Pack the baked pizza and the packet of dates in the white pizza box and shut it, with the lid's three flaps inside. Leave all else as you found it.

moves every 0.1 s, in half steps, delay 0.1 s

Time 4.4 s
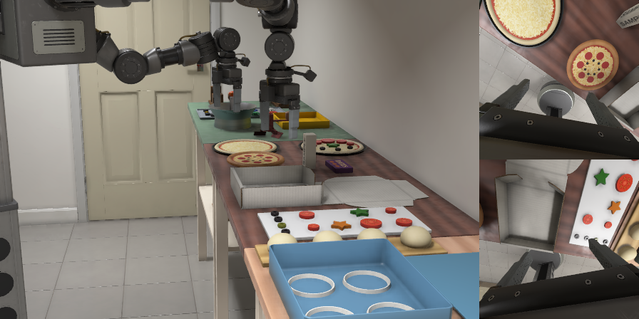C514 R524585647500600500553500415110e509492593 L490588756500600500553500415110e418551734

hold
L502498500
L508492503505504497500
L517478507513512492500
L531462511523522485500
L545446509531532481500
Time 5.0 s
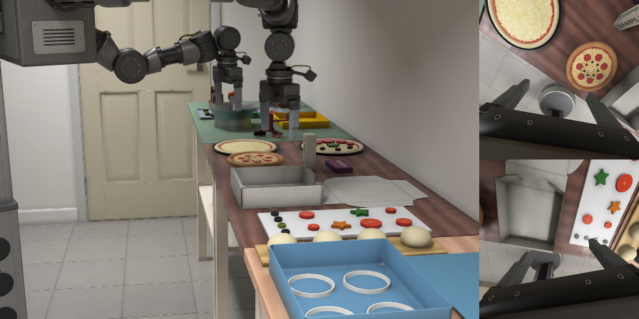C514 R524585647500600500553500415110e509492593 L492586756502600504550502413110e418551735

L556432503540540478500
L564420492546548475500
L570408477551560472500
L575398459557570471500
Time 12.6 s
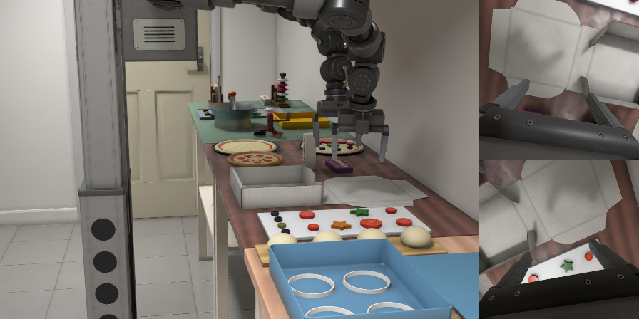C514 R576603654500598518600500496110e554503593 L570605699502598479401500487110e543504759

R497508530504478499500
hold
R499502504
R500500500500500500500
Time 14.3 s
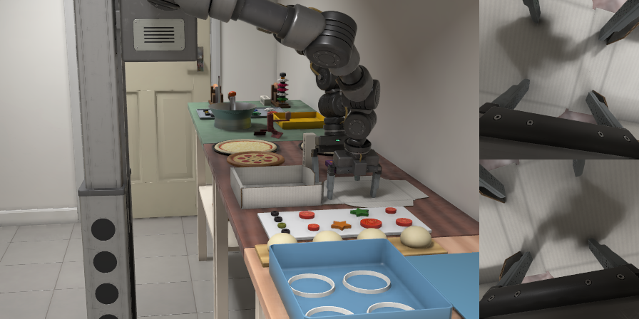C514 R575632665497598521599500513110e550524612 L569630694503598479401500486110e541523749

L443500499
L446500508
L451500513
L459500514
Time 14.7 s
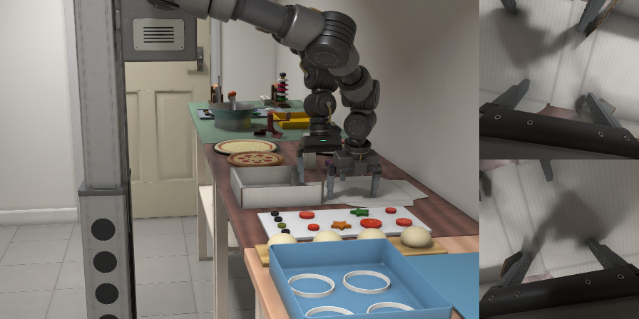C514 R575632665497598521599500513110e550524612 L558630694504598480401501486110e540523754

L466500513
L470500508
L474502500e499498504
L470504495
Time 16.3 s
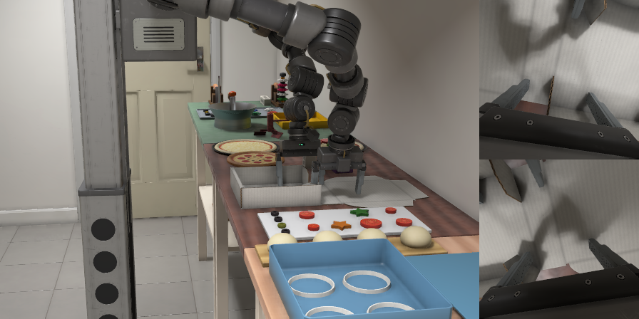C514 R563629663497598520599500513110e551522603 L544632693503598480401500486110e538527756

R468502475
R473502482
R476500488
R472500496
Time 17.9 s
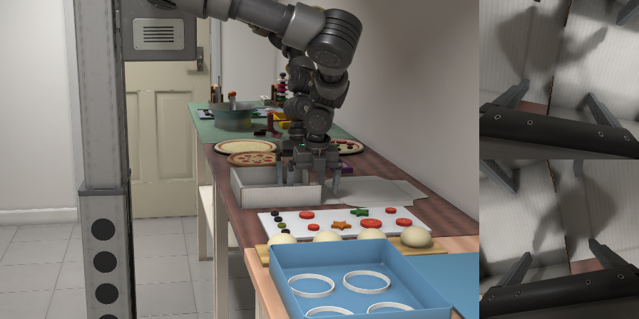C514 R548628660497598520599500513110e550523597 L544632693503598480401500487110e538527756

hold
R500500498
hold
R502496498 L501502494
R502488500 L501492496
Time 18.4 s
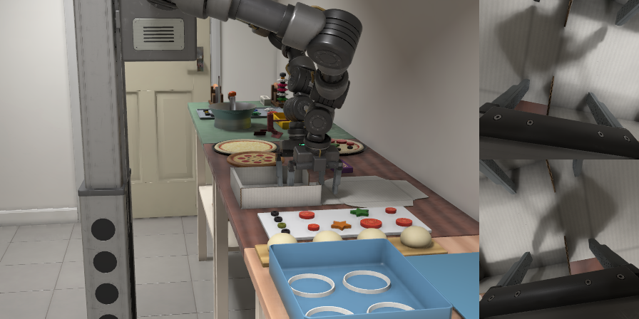C514 R548628660497598520599500513110e550523597 L544632693503598480401500487110e538527756

R500472500 L501470496
R500456500e511464496 L500444500
R495446507 L497428508
R489444517 L489424519e512442526
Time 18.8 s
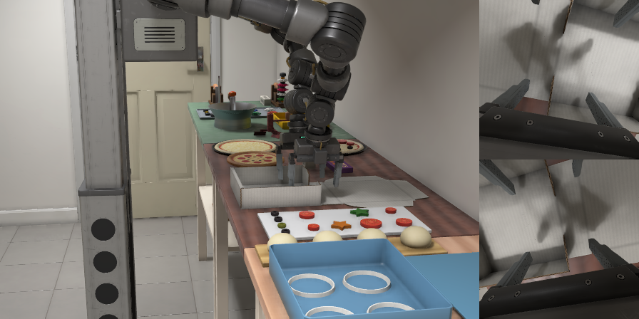C514 R549620661497598521599500513110e552517596 L544623693503598479401501486110e540521759

R481454531 L480438537502500500500
R472470546498500500500 L473456558504500501500
R466484561 L464478577506500503500
R458494574496498501500 L457492592506500503500
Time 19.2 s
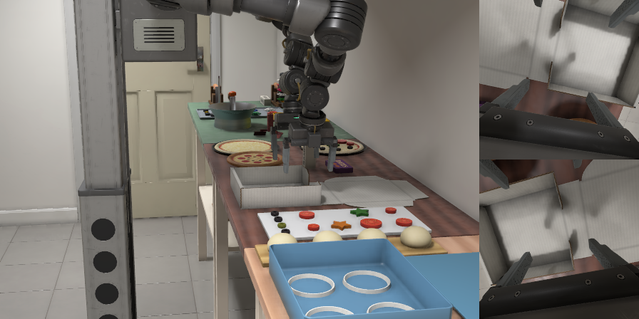C514 R544614667497598520599500513110e553513600 L540613701504598481401501486110e540513765

R455500580e498508591 L452500600506500501500
R453502582496500499500 L450504599506500501500
R453502580 L450504597506500501500e459492581
R453504578498500500500 L451502595506500501500e455488580
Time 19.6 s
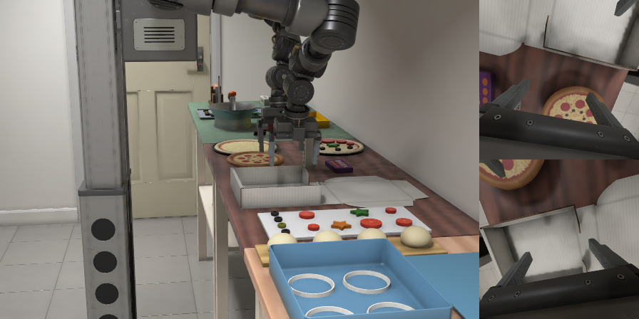C514 R536613683497598517599500514110e553515617 L530613721503599485401501486110e534512781

R453504578498500500500 L453502596506500501500e442498586
R453502578498500500500 L452502598506500501500e427508592
R453502580498500500500 L450502599506500501500
R453502580496500499500 L452502600506500501500
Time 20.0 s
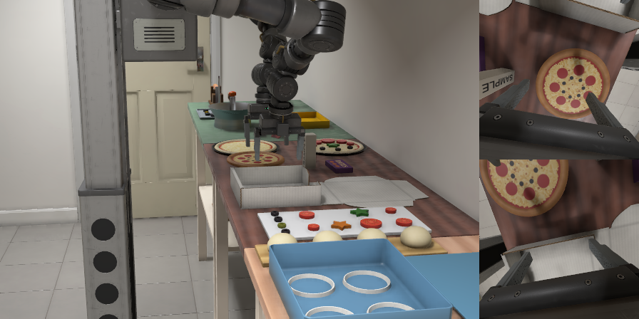C514 R526614699497599516599501513110e548518635 L521614740502599489401501486110e522511799

R456502574 L453502592e411498575
R461500567e461518567 L459502581504500501500e414502568
R470500550e467524545 L468502564506500501500e436500547
R480500535e477514533 L479500543
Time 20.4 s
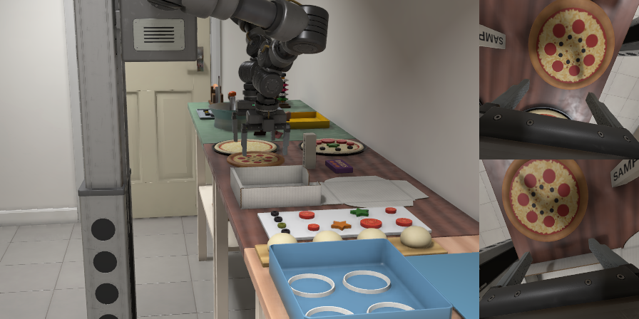C514 R518614714497599514599501513110e541520651 L512614758502600492401501486110e505511815

R489502519500500500500e485508520 L488500524
hold
R500500500 L500500502
hold
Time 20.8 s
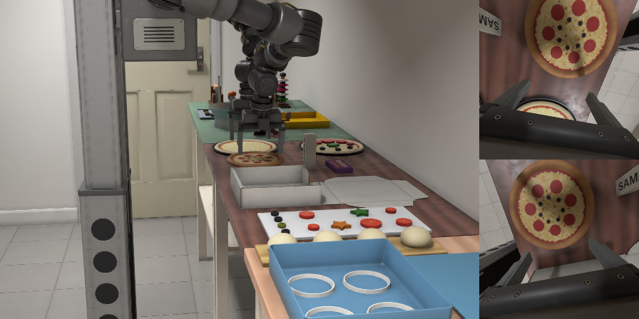C514 R516614717498599514599501513110e537523655 L509614763501600493401500486110e498510819

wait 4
R498498500
hold
hold
hold
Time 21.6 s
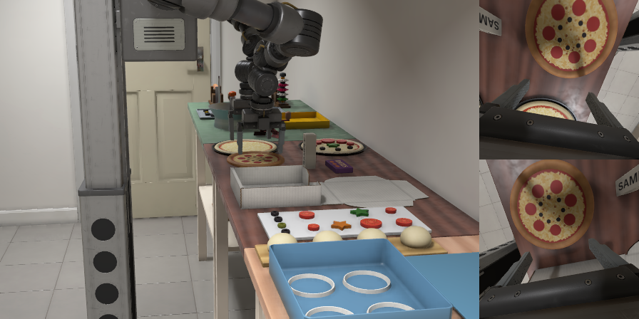C514 R515614717498599514599501513110e538523655 L509614763501600493401500486110e498510819

R501512492 L501512492
R500526486 L501526484
R501544482498500500500e490544484 L502544476
R502554486e484552485 L500552474
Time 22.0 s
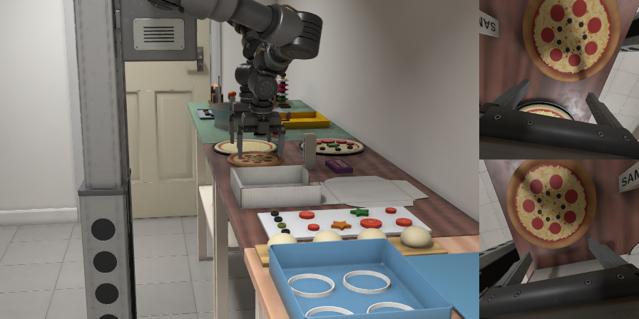C514 R515618716498599514599500514110e538524654 L509618761501600493401500486110e500512818

R499550496e481546493 L501550480
R499538506e482534499 L500538486
R496522514e484526501 L500522488
R498510516e485518506 L500508486
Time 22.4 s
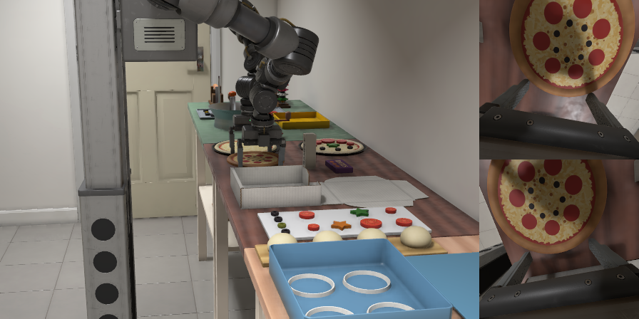C514 R516627715498599513599501514110e534533653 L510627757501600493401500486110e503519813

R498500512500500498500 L502500488
R499496508 L502496490
R499484508 L502486490
R497472508 L501474492
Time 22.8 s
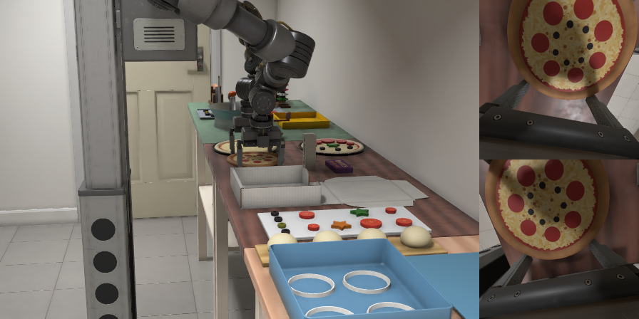C514 R515627717498599512599500514110e532535654 L510627756501600494401500486110e505521811

R496464510 L501464492
R497462508 L502462490
R499466508 L502468490
R499474508 L502476490
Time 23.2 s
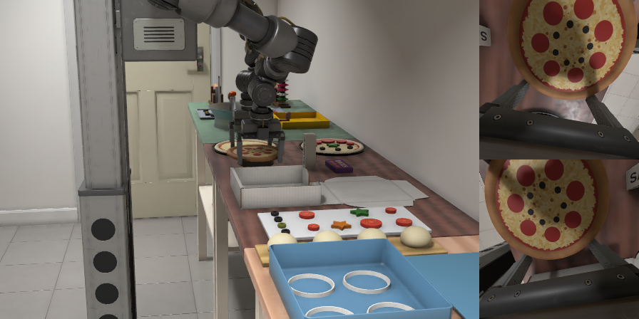C514 R515621717499599512599500514110e534533654 L510621756501600494401501486110e505517812

hold
hold
hold
R497490508 L502492490
R497486504 L502486486
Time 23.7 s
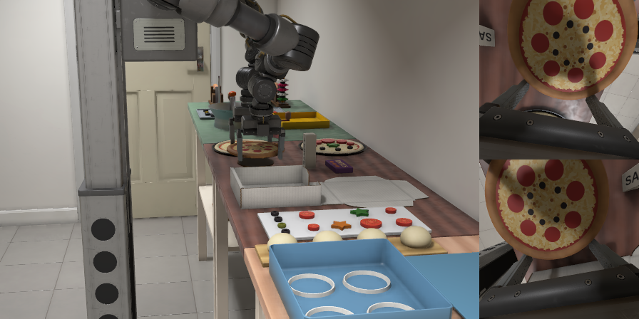C514 R515619717499599512599500514110e534531654 L510619756501600494401500486110e505516813

R501480494 L506480477
R503478480 L508478463
R508478463 L511480445e551496461
R511480445502500500500 L515482429
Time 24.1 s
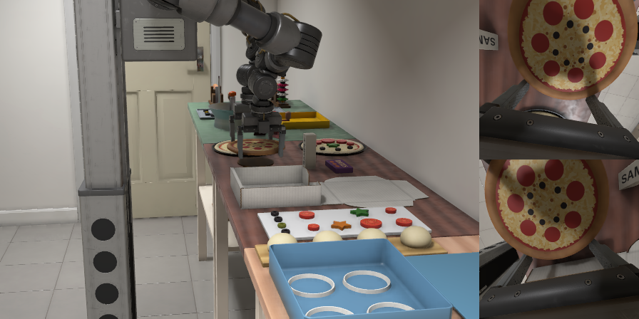C514 R516616714499599512599500514110e536530651 L510616754501600494401500486110e508515811

R515484431 L520484414
R516490422500500500500e537478435 L521490404
R517494416e537468433 L520494398
R518496414500500502500e534474426 L520496396
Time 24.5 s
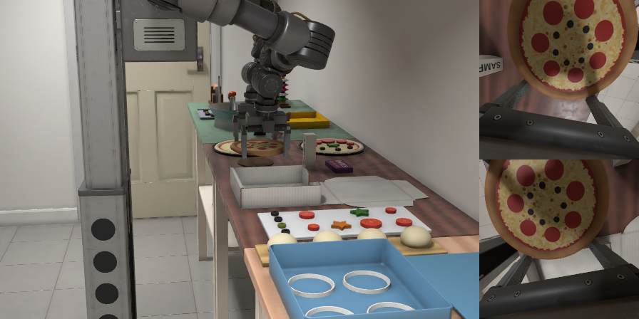C514 R519614700499599511599499514110e543528640 L513613739501600495401501486110e522516798

R516498409500500502500e527488415 L521498392
R516498409500502500500e522492412 L523500392
R519498408500502500500 L523498392
R519500408500500500500 L523498390
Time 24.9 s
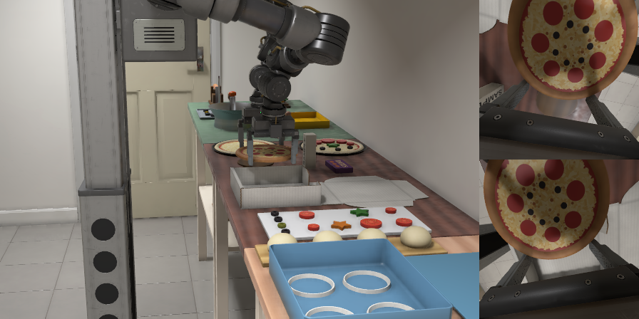C514 R523614681499600509599500514110e549524624 L517614721501600495401501486110e534518777

R518500412500500500500 L521500394
R515500417498500500500 L520502400
R513502433 L515502415e516502424
R508504451 L513502433
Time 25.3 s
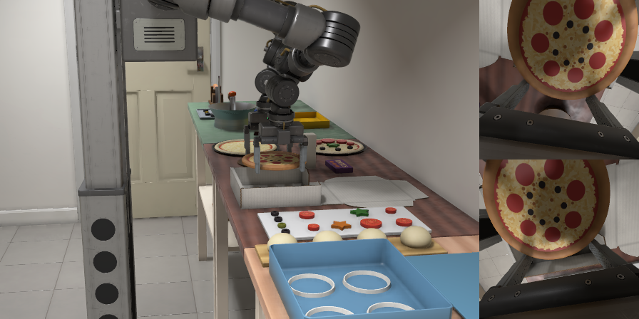C514 R527614662499600507599500514110e551523606 L522614701501600495401500486110e540520757

R504504474 L509502457
R501504492502500500500 L504504474
L502502486
hold
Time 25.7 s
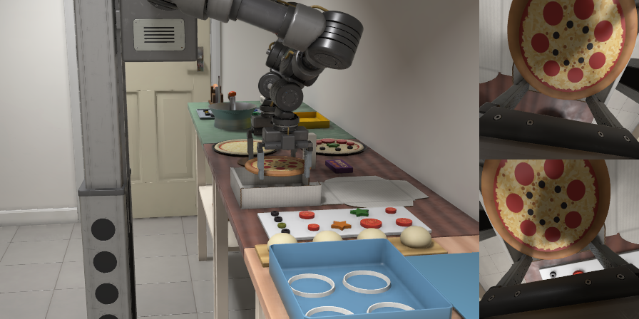C514 R529615653499600506599500513110e550523598 L523615693501600495401501486110e541521749

hold
hold
R496504510 L502504490
R496514512 L501514492
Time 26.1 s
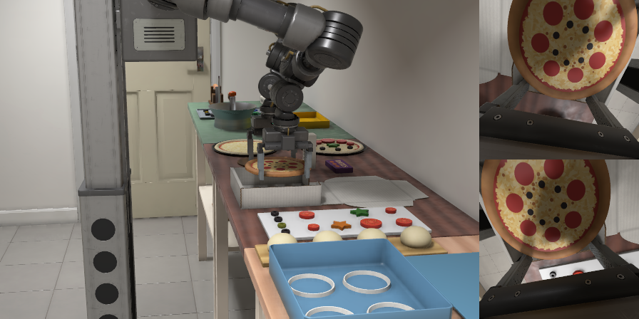C514 R529616653499600505599500513110e550523597 L523616693501600495401501486110e541521749

R496530512502500500500 L501528494498500502500
R498540512 L501540494
R498548512502500500500e490528511 L501548494498500500500
R496550510500500500500 L501550492
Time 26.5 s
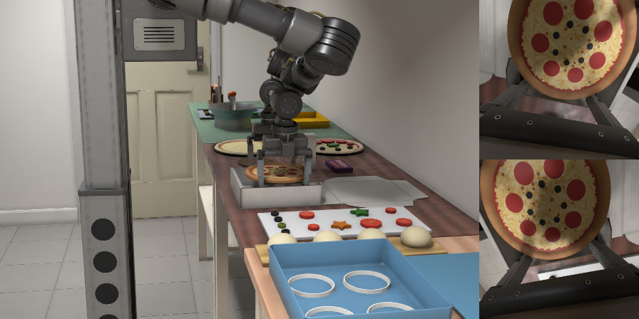C514 R528621654499600505599500513110e548527598 L523621693500600495401500486110e540525749

R496546510 L499546492498500500500
R496538510 L501536492
R498524510 L502524490498500500500
R497514508 L502514490
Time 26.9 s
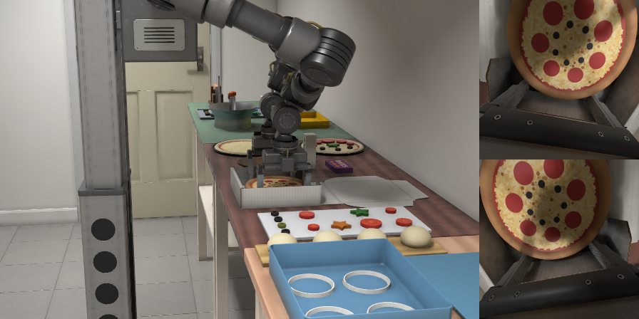C514 R528631654499600504599500513110e546533600 L523631694500600496401500487110e537532749

R497504506 L501504494
R498500502502500500500 L500500498498500500500
R498498498500500500500 L499498504500500500500
R499498494 L498498510
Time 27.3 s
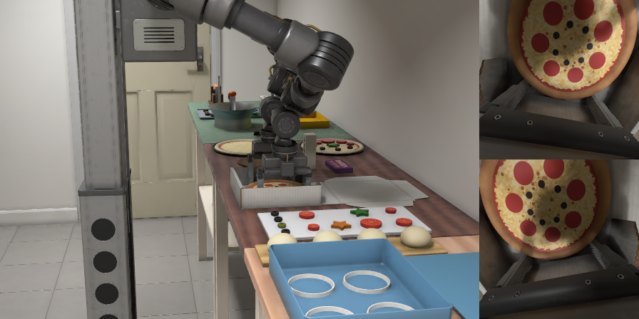C514 R528633654499600504599500513110e546534600 L523633693501600496401500487110e536533749

R500496498 L498498514
R499496504 L497498518
R498496514 L497496520e502490512
R497498518 L497496520502500500500e502490512
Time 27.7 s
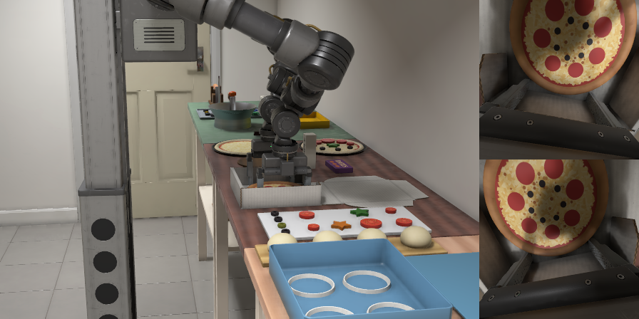C514 R528632654500600504599500513110e546534599 L523632696501600496401500487110e536533751

R498498514 L498498514e501494508
L499500508
hold
R500500500
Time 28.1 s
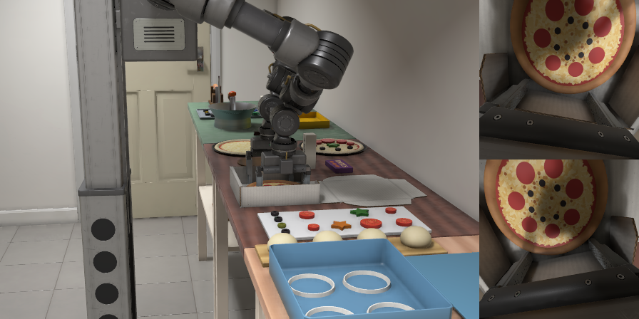C514 R528632656500600504599500513110e546534602 L523632699500600497401500487110e537532752

hold
hold
hold
hold
R500488500 L500488500
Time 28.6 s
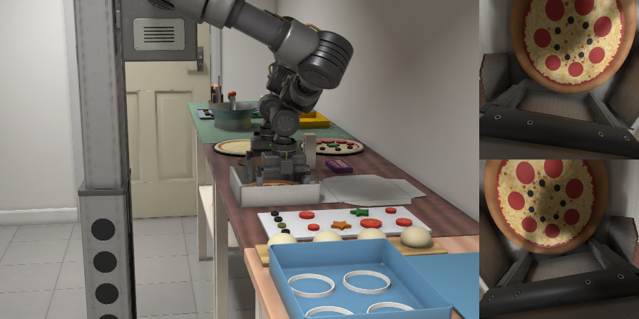C514 R528632656500600504599500513110e546534602 L523632699500600497401500487110e537532752

R500476500 L500476500
R500456500498500500500 L500456500
R500438500 L500438500
R500424500 L500424500
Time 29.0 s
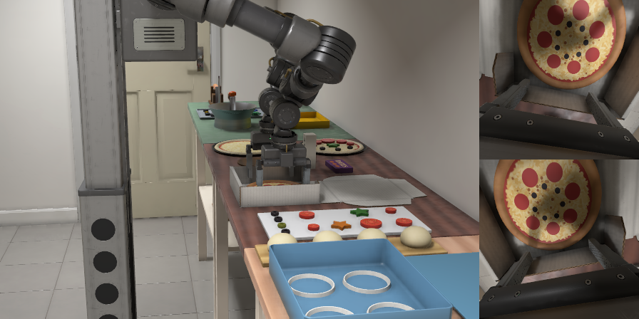C514 R528626656500600503599500513110e547531602 L523626699500600497401500487110e538529753

R502422498500500500475e522442501 L504420503500500500465e522438501
R512430498500506502500e520442501 L515430510
R529446498498512502500e520438503 L529444521502500500500
R549468500497522504500e516442501 L549466534504500501500
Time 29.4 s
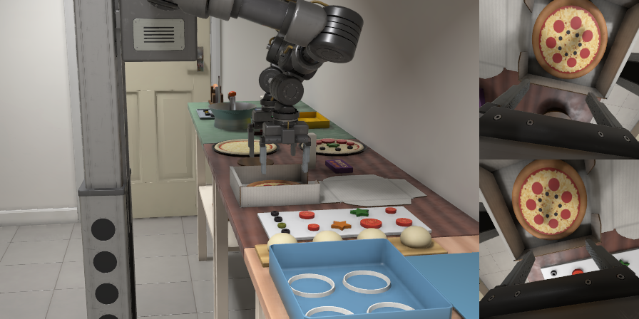C514 R530611656499600503599500510092e551520602 L524611700501600497401500487102e542517754

R565488500497528504500 L568484547506498501500
R577502498497534504500 L580498557506498501500
R582508497497536504500 L586502560506498501500
R582508495497536504500 L586504560508498501500
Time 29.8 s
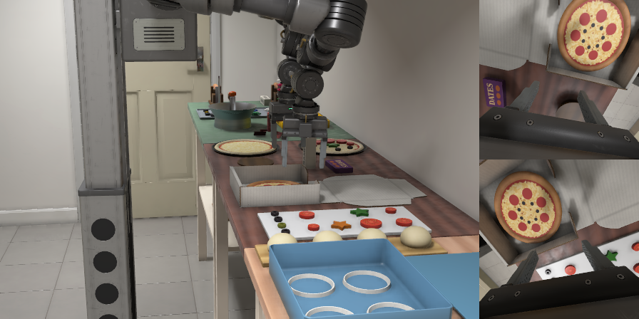C514 R543609656497600501599503490085e553513601 L538608710500600501401500486075e542510761

R582510495497536504500 L585504562508498501500
R582510497495536503500 L585504562506498501500e500480512
R582510497495536503500 L587504562506498501500e501482508
R581508499497536504500 L587504562506498499500
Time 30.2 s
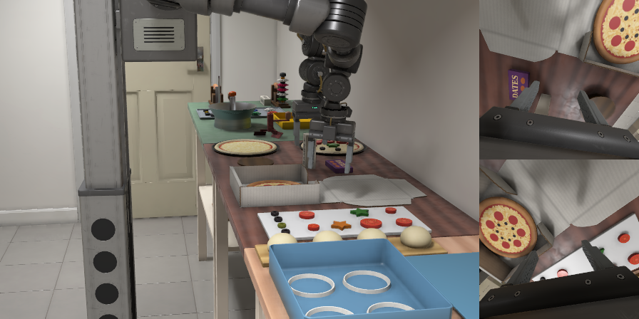C514 R560611655494600500594505465085e553513602 L556609722499600505401499484075e541507767

R583508497497536504500 L585506562508498499500
R578508496497534504500e500502540 L580506557
R569508497498532502500e501502547 L573510550506500501500
R553506498498524502500 L557520539
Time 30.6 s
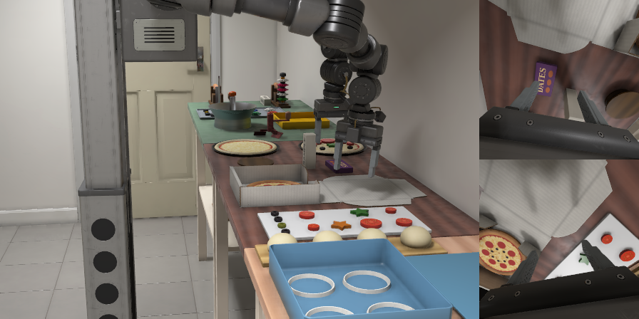C514 R576612654491600500582507443085e553514608 L573610734498600509401500483075e541506766

R535504499498516500500 L536528526504500499500
R516502499 L516528513
L506520503
R500500498500500500500 L500510500
